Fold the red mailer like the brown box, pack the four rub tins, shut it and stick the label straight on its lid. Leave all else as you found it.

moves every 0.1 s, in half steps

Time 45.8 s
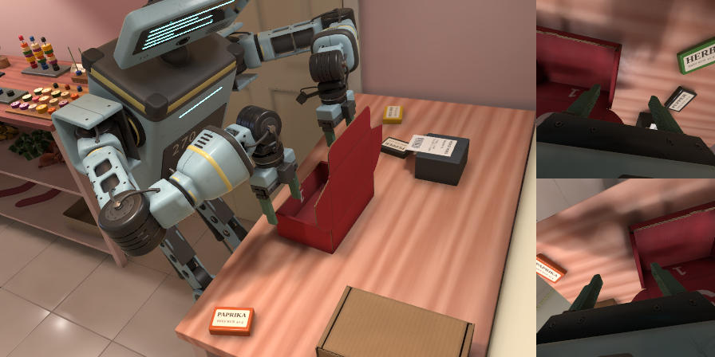C536 R483670452511599492557500582085e416634412 L524670510512599492557500582085e532622589

R484500475501494502503 L525500520501502504503
R465502446503486503500 L554500540504504505500
R444502417504480505500 L581502561506508507500
R432502397502476508500 L597502573506510507500e495504568
R425500389502474508500 L608500581507510508500
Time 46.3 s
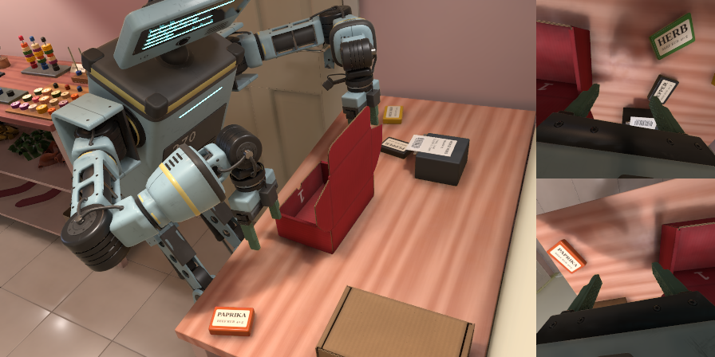C536 R470670432508600496543501590088e400635406 L542671524506600496562500578088e532623601

R426500391503472510500 L608504581507510508500
R428502390503472510500e411492489 L600524577506510507500
R428506390502472508500 L586546566506508505500
R432524399502474508500 L551560539505506503500
R441546413502478508500 L519562513
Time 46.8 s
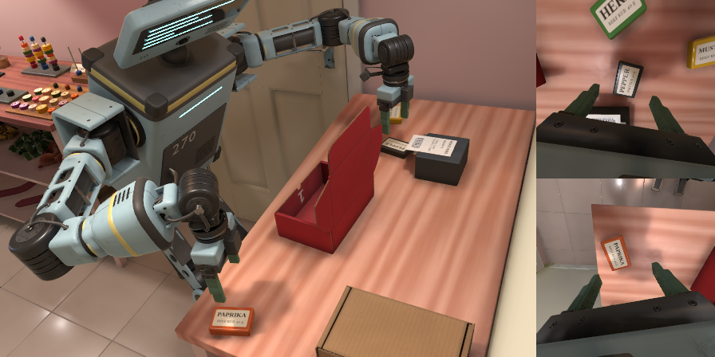C536 R451674404501600500519500598088e377635403 L562680541499600500568500574088e531628610

R466562448501486504500 L502540499
R487560479 L499516498
R498538499
R501514502 L500500500
hold
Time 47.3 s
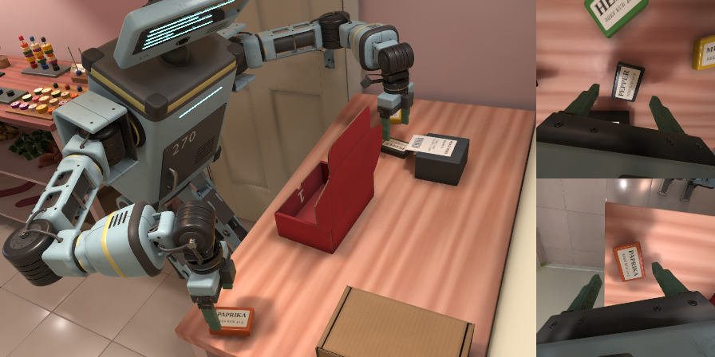C536 R448684400500600500515500599088e372638404 L563684540500600500568500574088e531630610

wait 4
R500498500 L500498500
hold
hold
hold
L501540504
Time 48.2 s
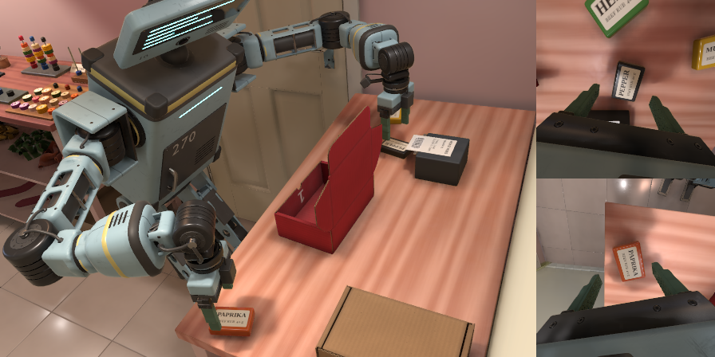C536 R448684400500600500515500599088e372638404 L562684540500600500568500574088e531630610

L502576506e499524504
L500580506e499524504
Re502494499 L501554502498500501464e499518502
L500530500
hold
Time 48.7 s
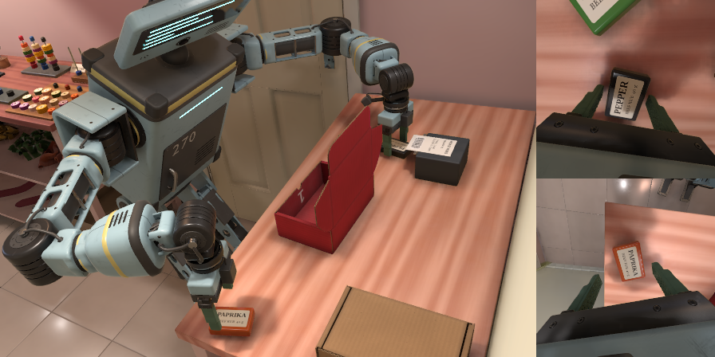C536 R448683400500600500515500599088e372638404 L563699541500600500568500574068e531635610

R500502500
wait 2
L500500500500500500493
L500500500500500500504
L500494500
L500468500
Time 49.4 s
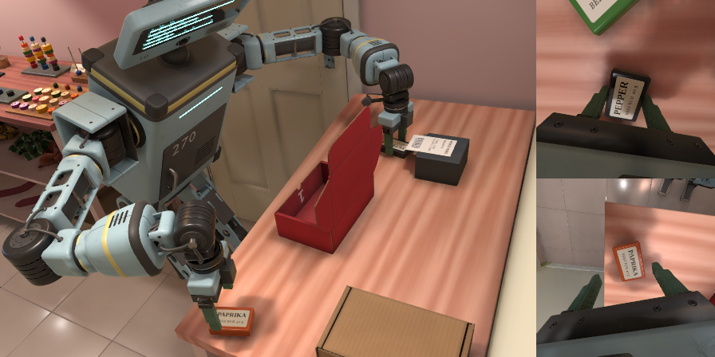C536 R448684400500600500515500599088e372638404 L563698541499600500568500574058e531635610

L500434500
L495400497
L485384492e499452498
L447408470500496500500
R500500500 L407448448502492499500
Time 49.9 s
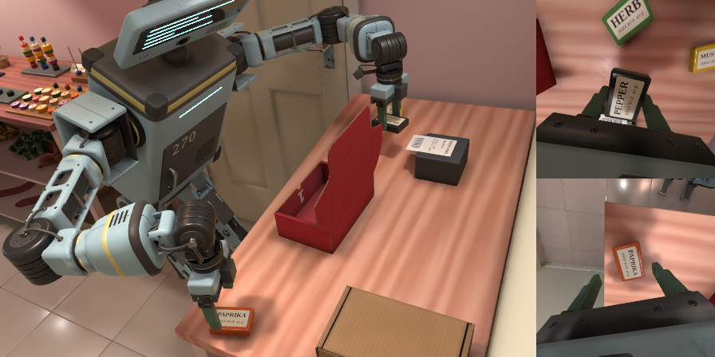C536 R448684400500600500515500599088e372638404 L555675537500600500566500575058e531626610

L387478436502492499500
L385490428501492502500e508490450
L392496417499492502500e508490429
L403498406501492502500e506488407
L416500394501492502500e500488394
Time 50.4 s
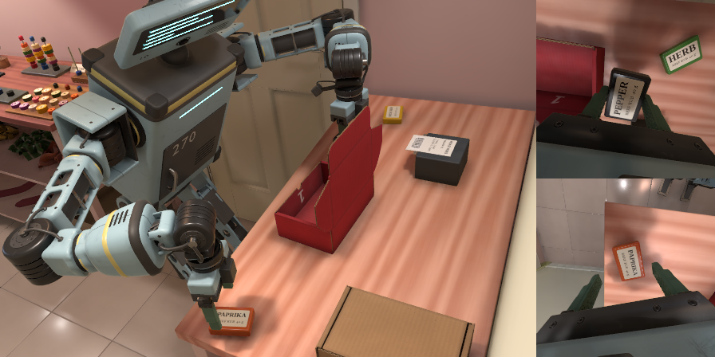C536 R449684400500600500515500599088e372638404 L527673515500600501560500580058e532623593

L428506386500492500500e491496379
L439510380498492501500e482502378
L447520386498492501500e475504388
L465538423
L485548463498498499500
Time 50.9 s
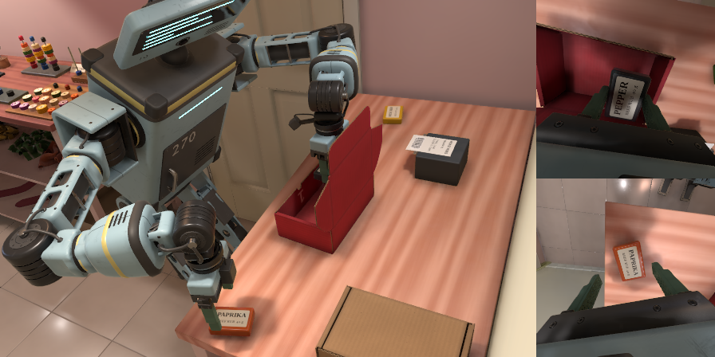C536 R448684399500600500515500599088e372638404 L514679488500600501555500583058e528624564

L498538492
L502512499
hold
L500500500
R501506502 L500508500
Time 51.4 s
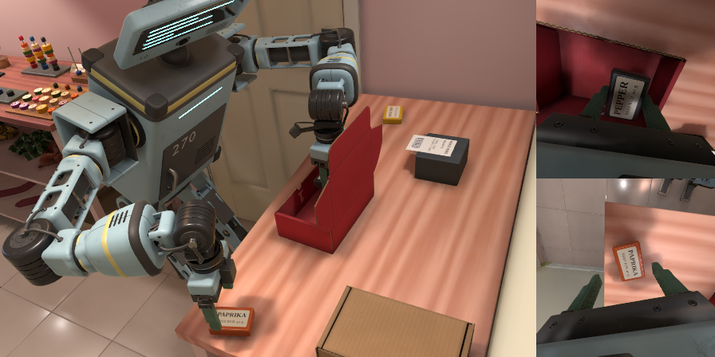C536 R449684400500600500515500599088e372638404 L514682488500600500555500583058e528627563

R507538508 L502550499
R510570514 L502592499
R509576510 L500584500
R503558503500500500463 L500544500500500500514
R498530501 L500514500
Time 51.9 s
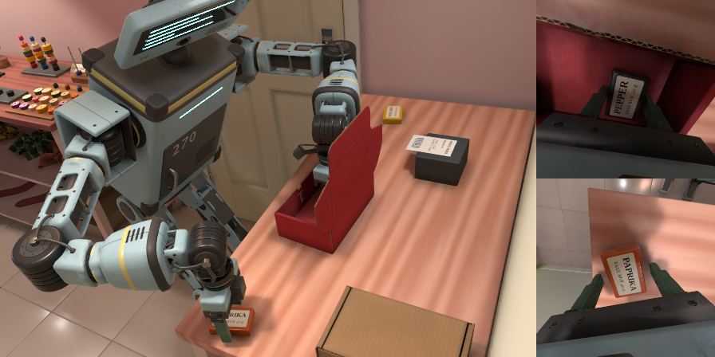C536 R450699402500600500515500599074e373643404 L514698488500600500555500583068e528635562

L500504500
R500500500
hold
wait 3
R500496500 L500494500
R500470500 L500470500e501478504
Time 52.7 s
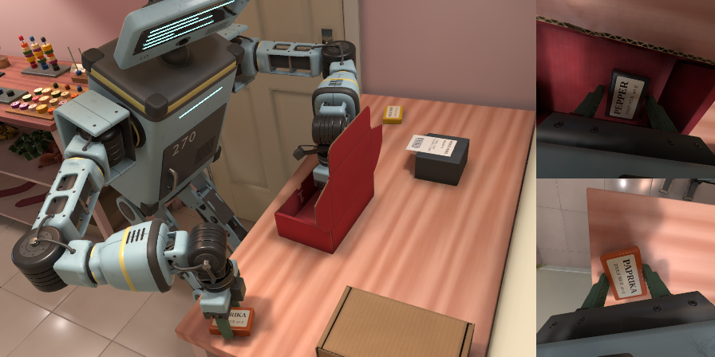C536 R450699402500600500515500599058e373643404 L514698488500600500555500583072e528636562

R502438501 L500438500e501460504
R503404503 L502406506e502448506
R507390510 L503392518500504500515e505448515
R531412541500506500500e541472496 L515412556500522500500e514458554
R558448577501514502500e568482498 L527450596500540500500e522478594
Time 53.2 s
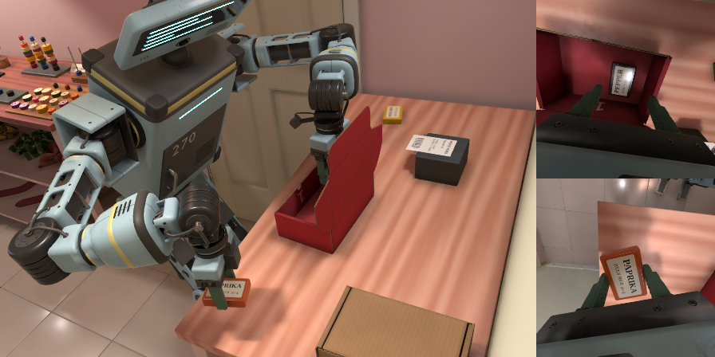C536 R453677405501600500517500598058e377636403 L515676493500600500561500579086e529624568

R575476599501518502500e587494503 L536478621500548500500e523494618
R579494604500520500500e595502509 L536492627502550501500e514504625
R578498602500520500500e597502517 L533492626502550499500e506506625
R578498600500518500500e601500524 L533494626502550499500e495506629
R578500602500518500500e601500532 L536496627500550500500e484508630
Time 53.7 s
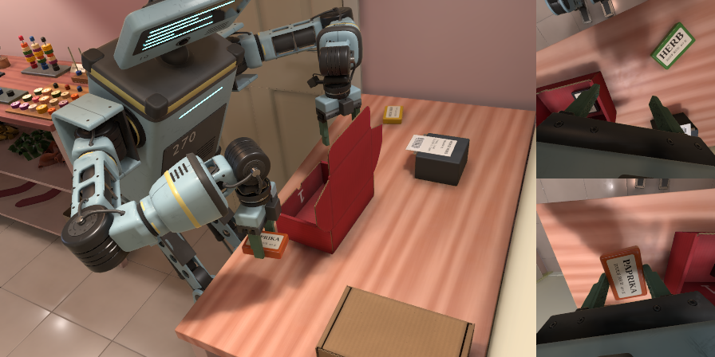C536 R473674432499600500534500594058e402636407 L524672526500600500590500544087e532624602

R579500604500520500500e599500539 L535498625500548500500
R579500604501520498500e600496547 L532518614502546499500
R579502604501518498500e595478553 L527542598502540499500
R576506601500520500500e591476559 L518556559502524501500
R572514593500520500500e584490565 L506556521
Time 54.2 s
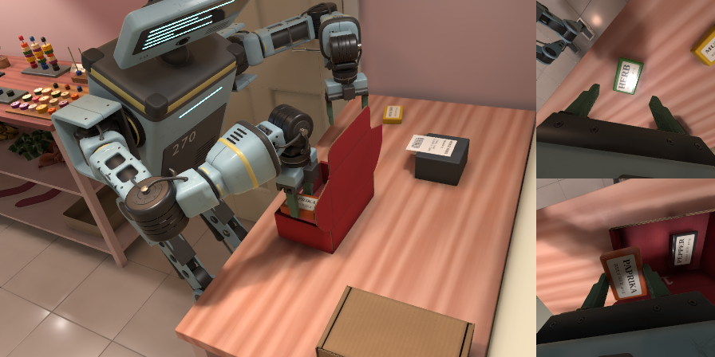C536 R494674460500600500551500586058e429632421 L531679553500600500600500509087e524629629

R547536561 L500538500
R523546527 L499512496499500498500
R504538507 L498502499
hold
hold
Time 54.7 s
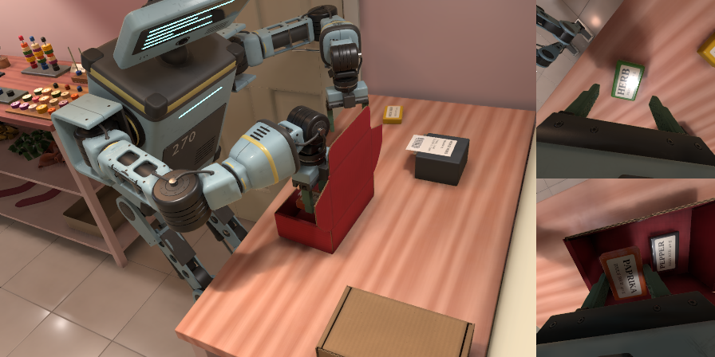C536 R501682469500600500555500584058e436636427 L531684553500600500600500509087e524630629

hold
hold
hold
R498498499
hold
R499500498
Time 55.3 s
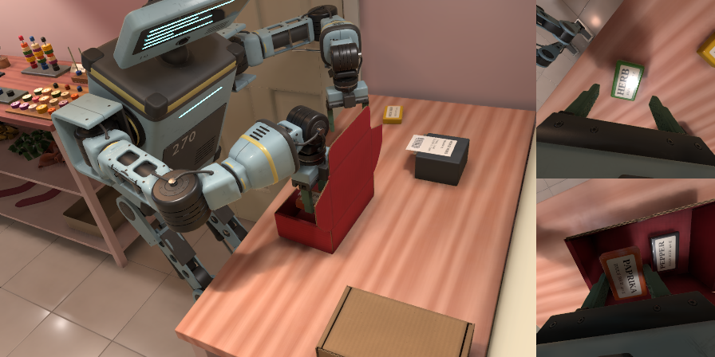C536 R500682469500600500555500584058e436636427 L531684553500600500600500509087e524630629

R499500498
hold
hold
R499550496500502500500 L501538504
R500596494 L500574508
R499588496 L500580506
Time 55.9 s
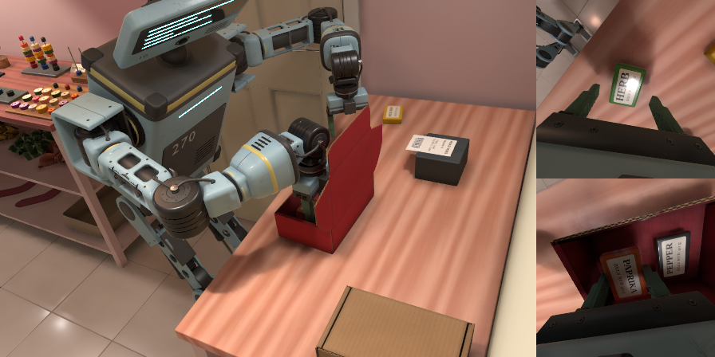C536 R500692468499600500555500583058e435641427 L531691554500600500600500509087e523633630

R501544498499500498514 L501556502498500501464
R500516500 L498530501
hold
hold
hold
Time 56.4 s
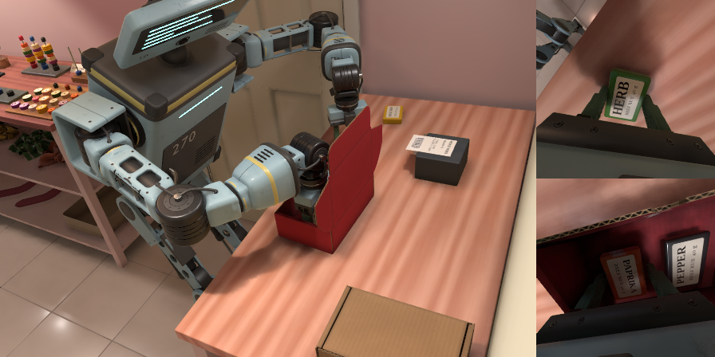C536 R500698468500600500555500583072e435645427 L531699554500600500600500509058e523636630

hold
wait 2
R500496500 L500496500
R500474500e503480497 L500470500
R500446500e503462495 L502438499
R499414498 L499406498
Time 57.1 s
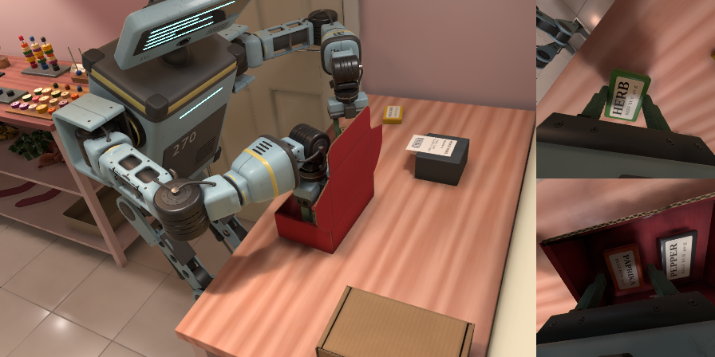C536 R500690468500600500555500583072e435641426 L531690554500600499600500509058e523634630

R496396495 L497388489502496499500e507456488
R478408475 L486412452502482499500
R459432447 L476448411501464502500
R444466423 L470480384501456502500
R434488411 L467492374500454500500e532484378
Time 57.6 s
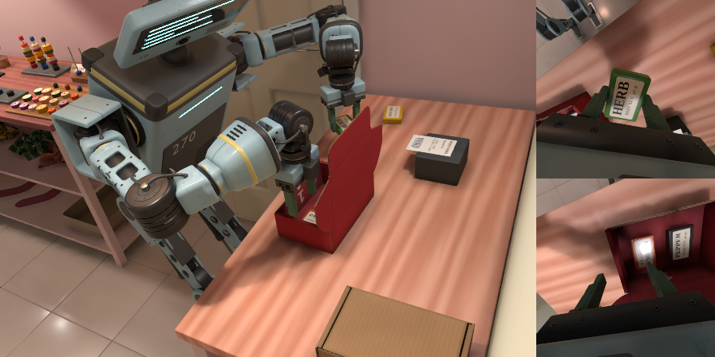C536 R491672455500600500555500583072e427631419 L526674534500600500594500535058e530626614

R429500409 L465498375500452500500
R430500412 L466498379500452500500
R443500429 L466500379498452501500
R460502449 L467502376498452499500e490492376
R479500473e474494489 L468506378498450499500e479490379
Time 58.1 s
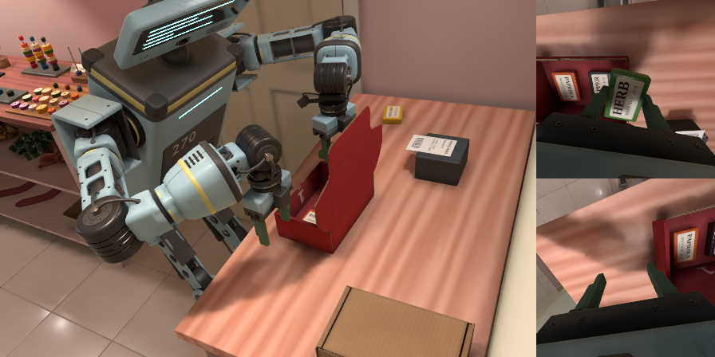C536 R476672437500600500555500583072e407633408 L517674501500600501570500572058e532624579

L471516388498452501500
L480534425498470501500
L492550465
L502534491
L502512499500500500500
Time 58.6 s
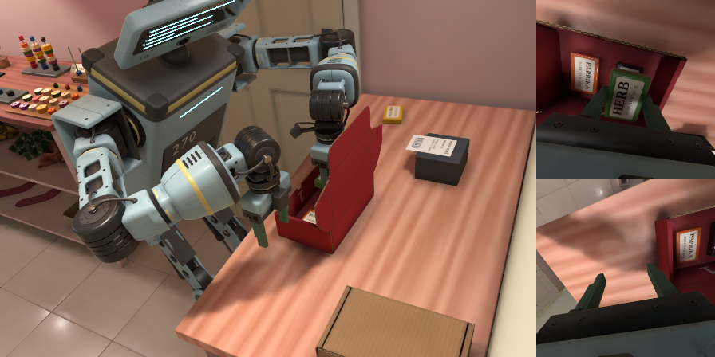C536 R476672436500600500555500583072e406632408 L514682487500600500555500583058e528627562

hold
hold
L501530502
L499556502
L499556502
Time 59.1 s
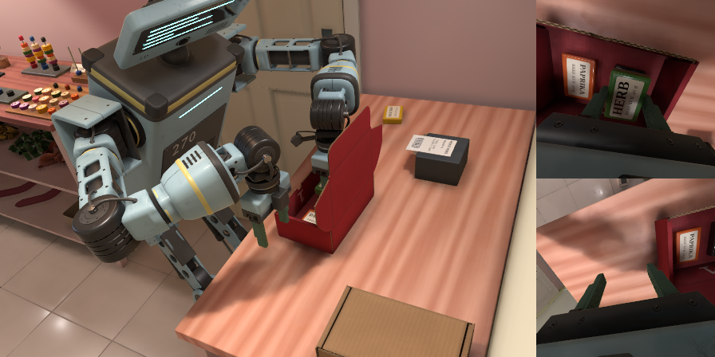C536 R476672436500600500555500583072e406632408 L514690488500600500555500583058e528631562

L500534500500500500514
L500516500e500502500
hold
L500500500
hold
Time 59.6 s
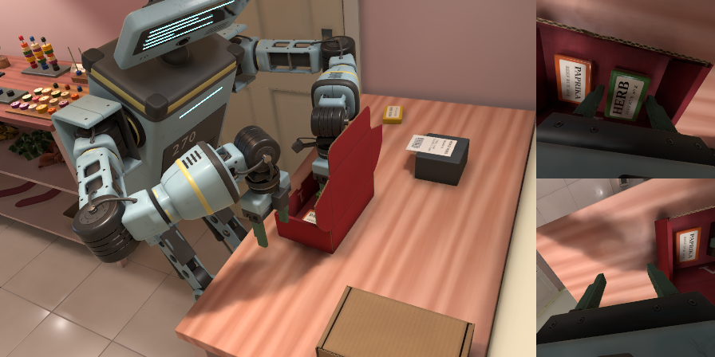C536 R476672436500600500555500583072e406632408 L514693487500600500555500583072e528632562

hold
L500500500
hold
L500494500
L500470500
L503440503500500500515
L512416519500506500500
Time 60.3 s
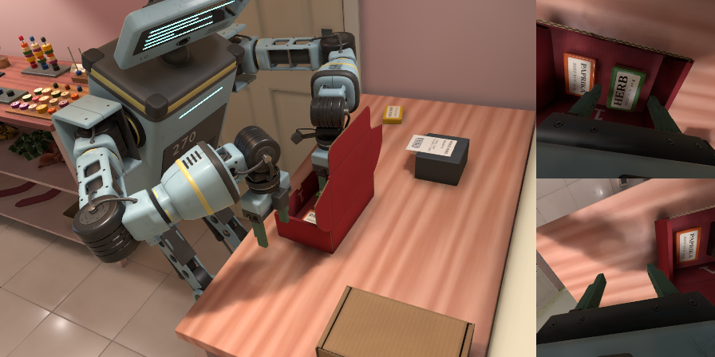C536 R476672436500600500555500583072e406632408 L514684488500600500556500583087e528629563

L523410541500514500500
L541440573500526500500e519468578
L559476601500538500500e522484608
L567496614500542500500
L567496614500540500500
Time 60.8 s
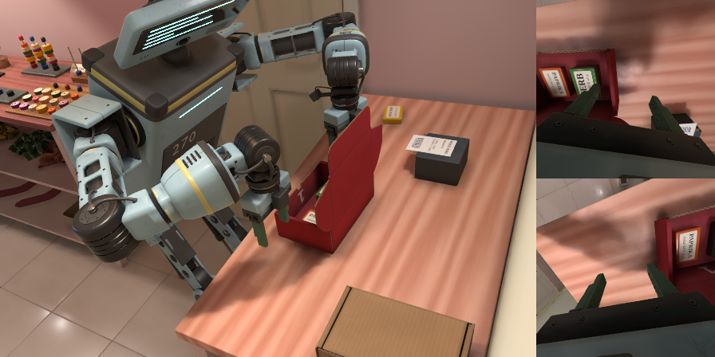C536 R476672436500600500555500583072e406632408 L528673512500600499578500563087e532623585

L565498612502540499500
L565496612502542499500
L565496612502542499500e485502603
L565496612500540500500
L565496612500542500500
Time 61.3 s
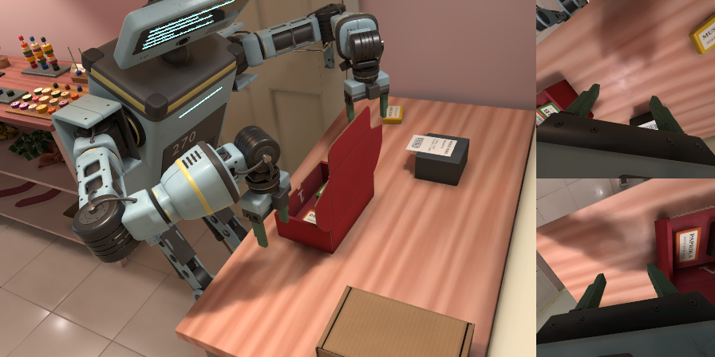C536 R476672436500600500555500583072e406632408 L545672542500600499595501530087e529626614

L565498612502542499500
L567496612502542499500
L567496614501542498500
L567496614499542498500e466500562
L565500612500540500500e469498551
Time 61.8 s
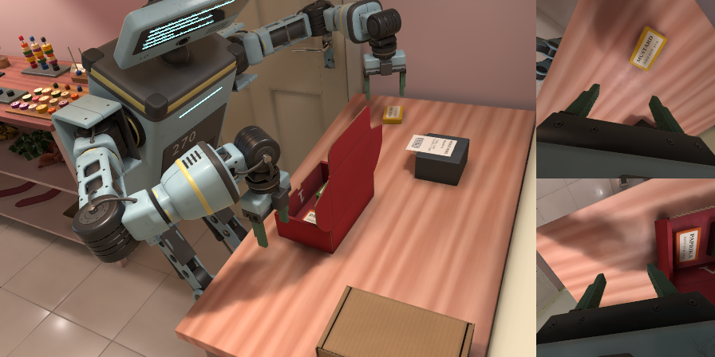C536 R476672436500600500555500583072e406632408 L562671573500600499600500492087e521628634

L559520601502538499500
L551544587502534499500
L530558552501520498500
L512558519
L501538502
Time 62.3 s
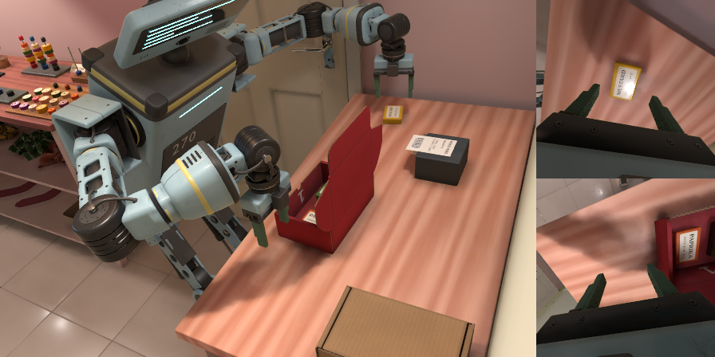C536 R476672436500600500555500583072e406632408 L571683589500600500596500473087e516631642

L499514498500500500500
hold
R500500500
L500506500
L496538501
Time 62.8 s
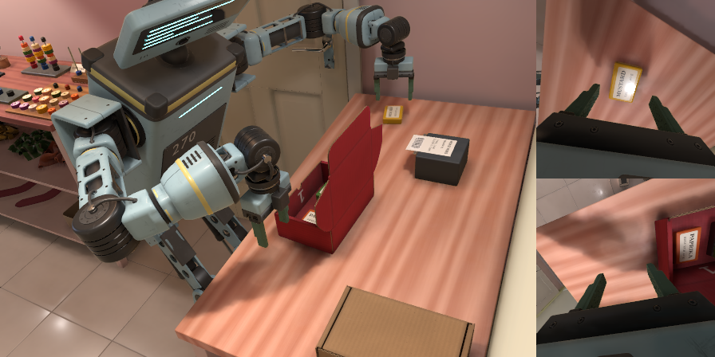C536 R476672436500600500555500583072e406632408 L571685588500600500596500473087e516631642

L495570504
L497574503
L498556501500500500465
L500530500
L500510500
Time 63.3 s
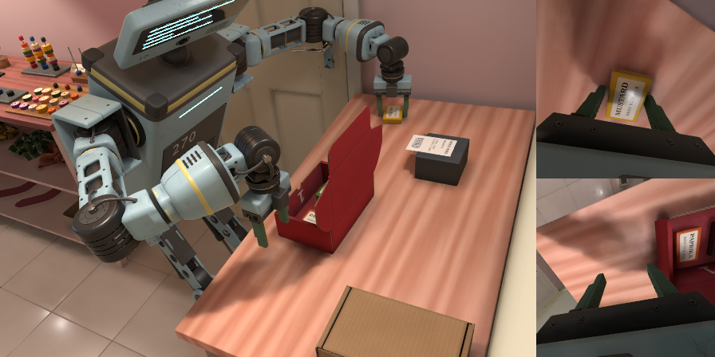C536 R476672436500600500555500583072e406632408 L570699589500600500596500473061e516635642

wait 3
L500500500500500500493
L500500500500500500504
L500494500
L500470500
L500438500
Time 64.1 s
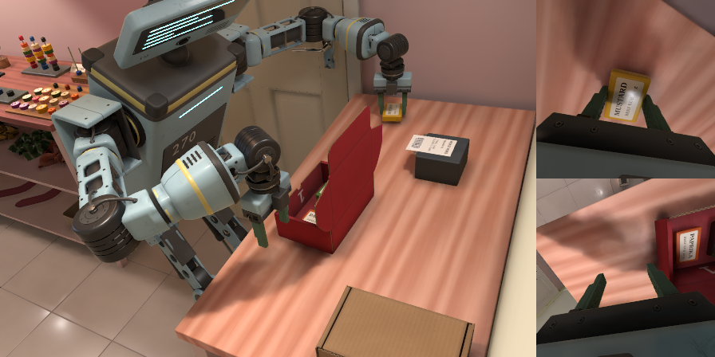C536 R476672436500600500555500583072e406632408 L570695589500600500596500473058e516634642

L499404498e497474505
L495388489500498500500
L474410456500486500500
L453448420501476502500
L441478401501470502500
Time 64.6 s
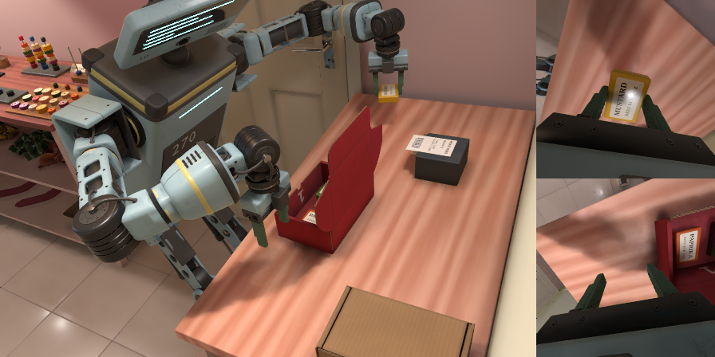C536 R476672436500600500555500583072e406632408 L563674577500600500599500485058e518629639

L436492392500466500500
L434500390500466500500e533488442
L436500390498466501500
L436500390499466502500
L434502390499466502500
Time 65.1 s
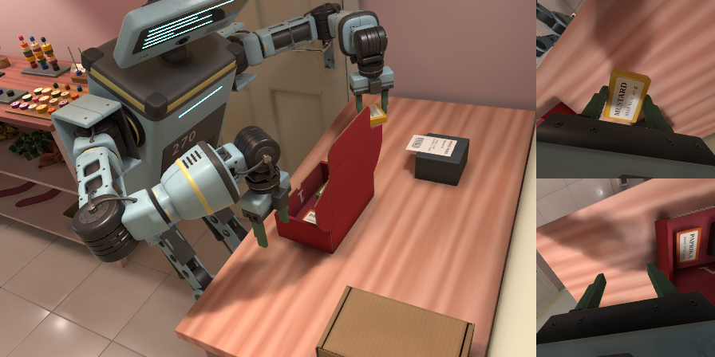C536 R476672436500600500555500583072e406632408 L546674547500600501599500516058e526627623

L436498390498466501500e528488412
L436498392500466500500
L436498392500466500500
L436500390498466501500
L436500390498466501500e505492390
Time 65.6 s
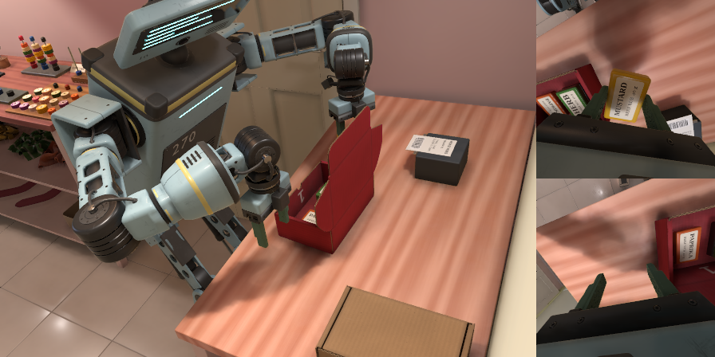C536 R476672436500600500555500583072e406632408 L529674517500600500589500546058e532626596

L436498390500466500500e497486390
L436498390500466500500e488486389
L436498390498466501500
L436500392498466501500
L436500392498466501500
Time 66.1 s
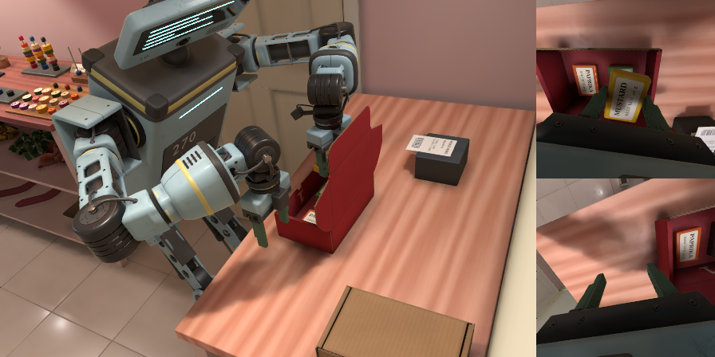C536 R476672436500600500555500583072e406632408 L512674487500600500570500571058e528623565

L437508394500466500500e453500391
L441516399500466500500e447502399
L461534432498478499500e464514436
L483546470e486524473
L498538494e498520494
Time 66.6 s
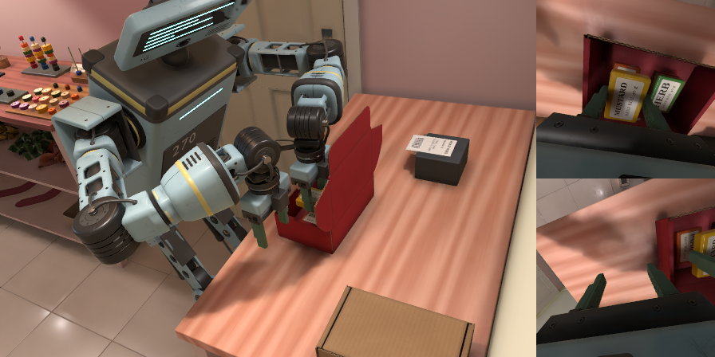C536 R476672436500600500555500583072e406633408 L502682469500600500555500584058e518626544

hold
hold
hold
L500530500
L501556498
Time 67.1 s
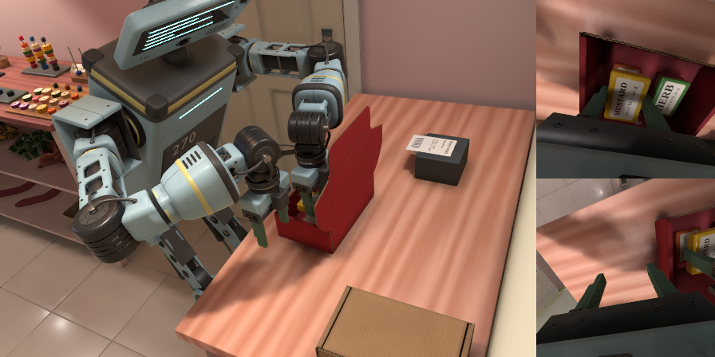C536 R476672436500600500555500583072e406632408 L502687469500600500555500584058e518628544

L501556498
L499534498500500500514
L500516500
hold
hold
hold
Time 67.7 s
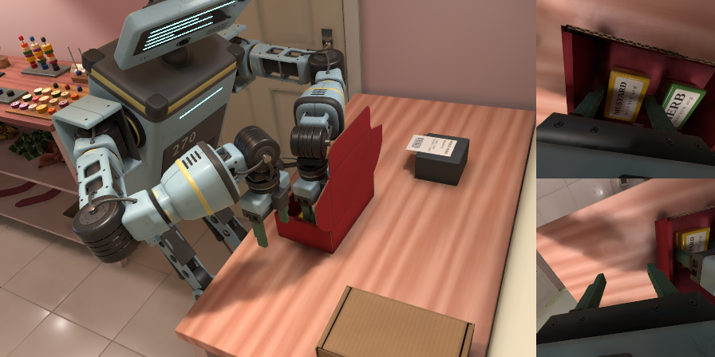C536 R476672436500600500555500583072e406632408 L502693469500600500555500584072e518633543

hold
L500496500
L500472500
L501444502
L504416507e502448508
L510404520
